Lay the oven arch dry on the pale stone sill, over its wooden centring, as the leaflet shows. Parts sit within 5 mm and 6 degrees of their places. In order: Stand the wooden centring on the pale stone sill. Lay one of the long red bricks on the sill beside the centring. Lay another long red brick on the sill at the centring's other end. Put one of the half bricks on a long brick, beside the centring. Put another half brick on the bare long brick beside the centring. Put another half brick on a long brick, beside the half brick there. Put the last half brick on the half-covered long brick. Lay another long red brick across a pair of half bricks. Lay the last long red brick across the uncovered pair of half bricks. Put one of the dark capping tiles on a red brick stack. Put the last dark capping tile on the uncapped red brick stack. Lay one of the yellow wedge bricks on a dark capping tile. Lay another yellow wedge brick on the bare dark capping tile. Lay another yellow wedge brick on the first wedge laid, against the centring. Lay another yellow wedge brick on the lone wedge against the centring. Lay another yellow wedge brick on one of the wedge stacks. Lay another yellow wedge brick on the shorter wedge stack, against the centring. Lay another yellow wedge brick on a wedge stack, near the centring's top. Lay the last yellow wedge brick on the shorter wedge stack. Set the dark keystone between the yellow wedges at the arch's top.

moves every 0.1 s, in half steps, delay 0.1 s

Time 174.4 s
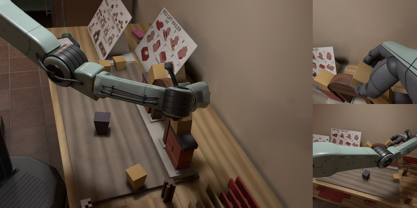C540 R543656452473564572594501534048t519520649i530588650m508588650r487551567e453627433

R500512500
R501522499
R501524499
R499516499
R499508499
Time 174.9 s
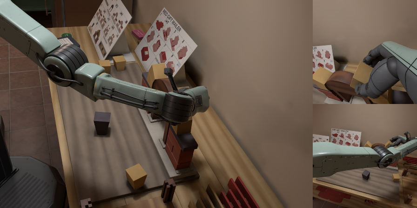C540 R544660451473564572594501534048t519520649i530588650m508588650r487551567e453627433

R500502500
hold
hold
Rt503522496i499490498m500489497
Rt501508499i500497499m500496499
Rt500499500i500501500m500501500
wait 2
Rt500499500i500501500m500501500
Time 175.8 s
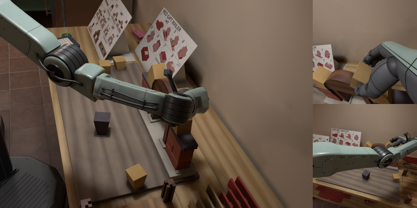C540 R544661451474565572594501534053t519518649i531590650m508590650r487551567e453627433

Rt500498500i500503500m500503500
Rt500494500i500508500m500508500r500499504
Rt500493500i500509500m500510500r500497507
Ri500508500m500508500r500498509
Rt500498500r500499507
Rr500500505
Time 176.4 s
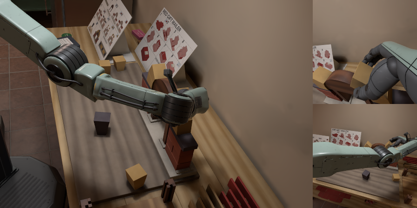C540 R544661451474565572594501534070t519511649i531600650m508600650r487549575e453627433

Rr500500503
hold
Rr500500501
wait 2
R500480500
R499456501
R497430506499500499500
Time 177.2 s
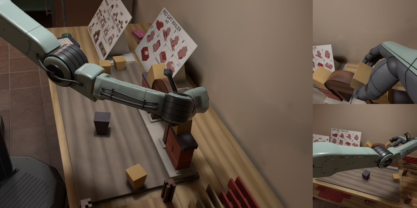C540 R544659451474564572594501534071t519511649i531601650m508601650r487549579e453627433

R494418511499502499500t500499500i500501500m500501500
R490432521497506500500
R484458529497510500500
R483470534497510500500
R483472534496510499500
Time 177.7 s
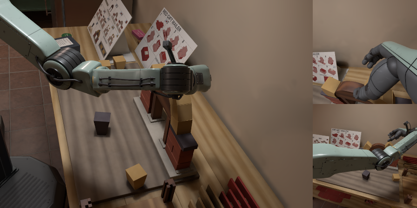C540 R542642456478567571596500530072t519510649i531602650m508602650r487549579e451633436

R480478542496512499500
R474490553494514500500
R470498558493516498500
R468502562493518498500
R467510569492520500500
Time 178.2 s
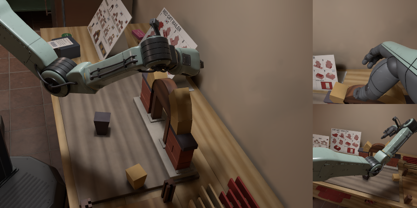C540 R536638468488571569599500516072t519510649i531602650m508602650r487549579e445647444

R464514574490520501500
R459520584489524500500
R456526593489526500500
R453530596487526501500
R453532596486526503500
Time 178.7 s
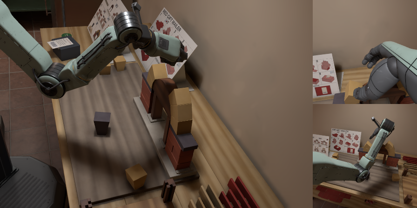C540 R526643490504578563600500493072t519510649i531602650m508602650r487549579e435663461

R455534594487528504500
R456536593487528504500
R456538593487526504500
R456542593487526504500
R456544590489526506500
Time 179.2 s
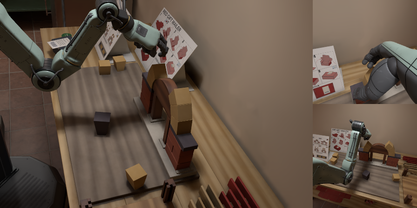C540 R514653515517585549594500467072t519510649i531602650m508602650r487549579e421673483

R458546589489526506500
R461548589489526506500
R461548589489526508500
R459550587489526508500
R461552586490524507500
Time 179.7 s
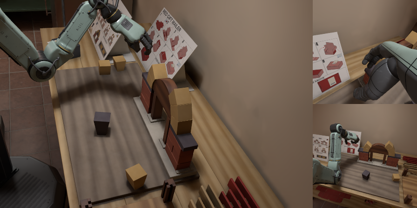C540 R502666539523591535582500443073t519510649i531602650m508602650r487549579e410675500

R461554586491524508500
R463552586491524508500
R462554584493526510500
R462554584493526510500
R465552582493522510500
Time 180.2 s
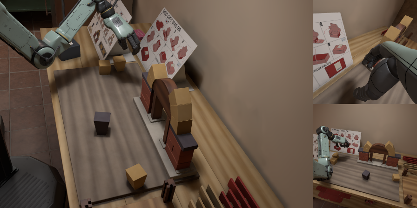C540 R491681563523595520566500425073t519510649i531602650m508602650r487549579e406671515

R468548576494520508500
R469546566496520510500
R472546558497520508500
R478546549497518508500
R487542532498514507500
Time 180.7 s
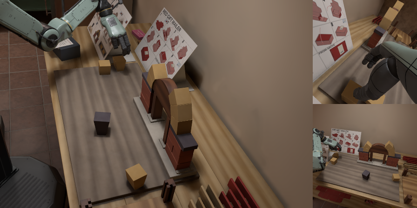C540 R482695582519598510548500412073t519510649i531602650m508602650r487549579e407660531

R494534514500510506500
R499520501
hold
hold
R500498500500500500500
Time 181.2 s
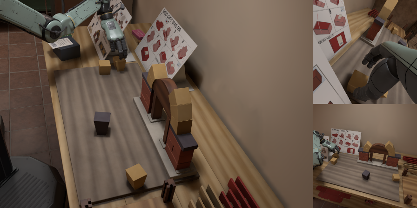C540 R480703586516598507541500409073t519510649i531602650m508602650r487549579e409655536

hold
R500502500
R500518500
R500534500
R499548499
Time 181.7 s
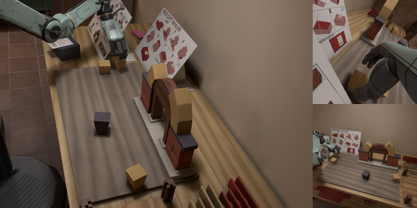C540 R480704586516598507541500409073t519510649i531602650m508602650r487549579e409655536

R500554500t501501500i500498500m500498500
R500548500t501505500i500495500m500495500
R500534500i500495500m500495500
R499518499t500505500i500495500m500495500
Rt500504500i500495500m500495500
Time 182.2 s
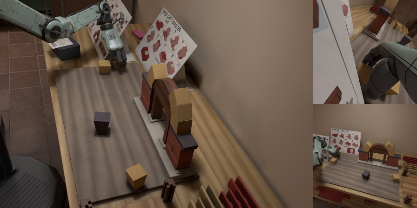C540 R480717586516599507541500409065t520514649i531598650m508598650r487549579e409655536

Rt500504500i500495500m500495500
Rt500504500i500495500m500494500
R500500500t500504500i500495500m500494500
Rt500504500i500501500m500500499
Ri500498500m500498499
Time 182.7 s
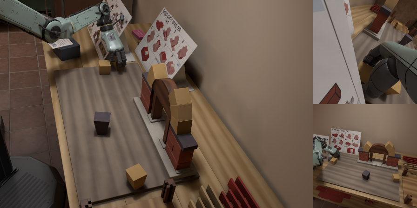C540 R480718586516598507541500409052t520519649i531591650m508590650r487549579e409655536

Rt501515498i499493499m500493498r500500498
R500496500t501524495i499487498m500486497r500500496
R500480500500496503500t502527494i499486497m499485496
R503456497499488504500t502528493i499485497m499484495r500500496
R509432486496480507500r500500497
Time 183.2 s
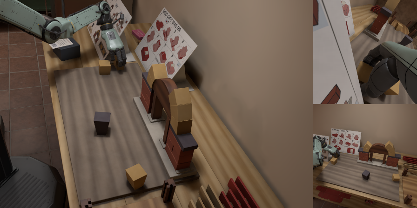C540 R480715586514599507543501410049t520522649i531589650m508589650r487549576e409655536

R515418472494474511500m500484496r500500497
R527420454493470513500r500501497
R536430437491468511500
R541440427489468511500r500501497
R541442427489468511500
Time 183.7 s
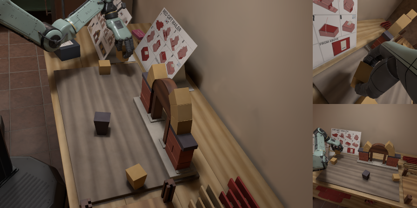C540 R486695575503600503566501425048t520521648i531589650m509589650r487550571e410661528

R539442426487468510500r500501497
R539442426487466510500
R539444426487466510500
R542444426486468508500
R542442426486468505500
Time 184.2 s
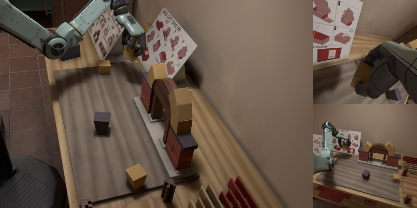C540 R497679553494599491586501449048t520521648i531589650m509589650r487551568e417663519

R539442426486466505500
R536444426484466504500
R538442427484466504500
R538442427484466504500
R538442427483468503500
